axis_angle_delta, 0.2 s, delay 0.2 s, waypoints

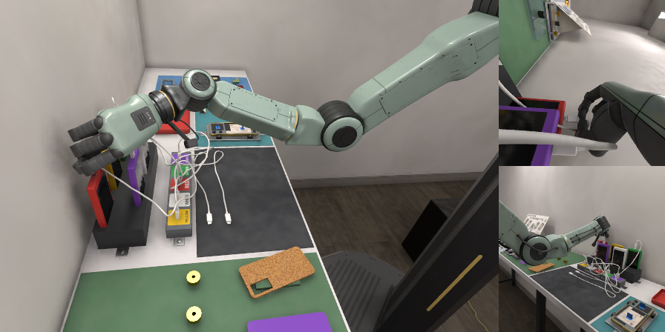R 585 677 198, 61 67 -43, -60 74 30, 0, tips 23 50 128, 29 62 130, 8 54 76, -14 51 68. Base. Camera 107 832 532, 44 -66 -61, -79 -61 9

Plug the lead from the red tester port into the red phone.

position: 0.0 0.1 -0.1; rotation: -0.02 -1.00 -0.07 0.3; gripper: 0.0; thumb: 0.1 1.1 -0.7; index: -0.2 -1.0 -0.6; middle: 0.0 -0.1 0.1; ring: 0.0 -0.1 0.1
base: 0.0 0.0 0.0
